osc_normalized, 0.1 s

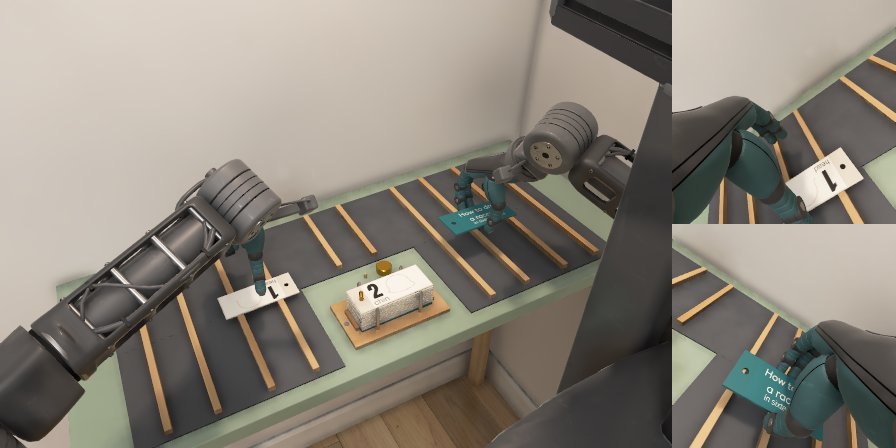R 600 -216 887, 1 7 -100, 99 12 2, 47, tips 15 15 124, 24 77 126, 7 77 126, -10 42 61. L 603 163 905, 2 1 -100, -99 -11 -2, 91, tips 15 8 124, 23 -97 126, 6 -99 126, -10 -40 66. Base. Camera -22 193 1469, 75 -20 -63, -31 -95 -6

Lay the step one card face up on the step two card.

[0.000, 0.000, 0.000, 0.000, 0.000, 0.000, 0.33, 0.000, 0.000, 0.000, 0.000, 0.000, 0.000, 0.000, 0.000, 0.000, 0.000, 0.000, 0.000, -0.002, -0.001, -0.058, 0.000, 0.000, 0.000, -0.47, 0.000, 0.007, -0.004, -0.001, 0.016, -0.007, 0.000, 0.038, 0.000, 0.000, 0.000, 0.000, 0.000, 0.000, 0.000]
